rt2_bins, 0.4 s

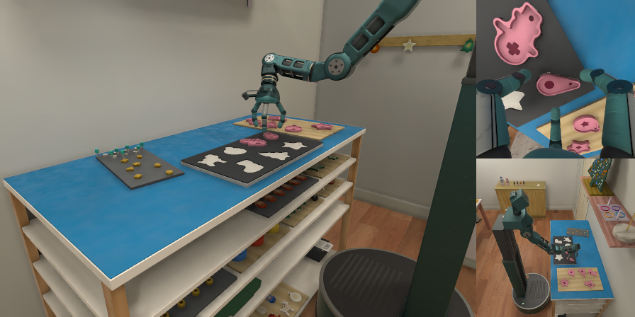R 519 121 844, 0 0 -100, 44 -90 0, 90, tips 0 -53 153, 46 27 152, -47 27 152. Base. Camera -126 1043 1115, 61 -71 -34, -76 -65 -1

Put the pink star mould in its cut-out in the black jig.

0 116 40 128 128 127 72 99 128 128 128 128 128 128 128 128 128 128 128 128
